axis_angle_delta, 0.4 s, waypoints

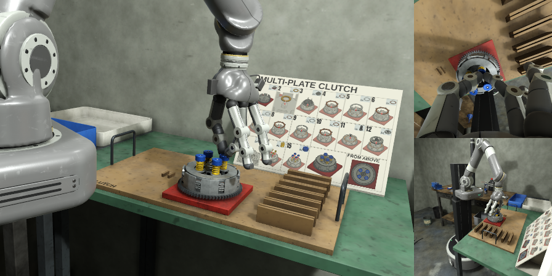R 520 22 130, 1 0 -100, -4 -100 0, 0, tips 0 -13 176, 30 95 176, 0 9 179, -30 99 175. Camera -69 -545 360, 66 71 -25, 74 -66 7

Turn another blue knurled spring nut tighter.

position: -0.4 0.2 -0.3; rotation: 0.00 0.00 -1.00 51.3; thumb: 0.0 3.3 -2.1; index: 0.0 0.0 0.0; middle: 0.0 -4.9 -3.7; ring: 0.0 0.1 0.0
